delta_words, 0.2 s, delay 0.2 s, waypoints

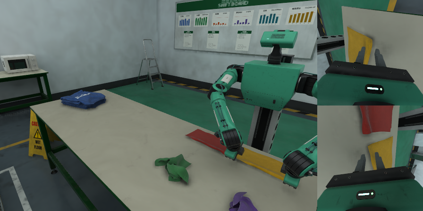R 421 614 810, 41 80 43, 56 -60 57, 29. L 603 613 636, 41 80 44, -55 60 -58, 30. Base. Camera 1459, 0 37 93, 100 0 0

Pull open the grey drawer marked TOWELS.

R up 30 tipnear 7 tipleft 7 open 3 L up 30 near 5 tipnear 7 tipleft 6 open 4 B499500500
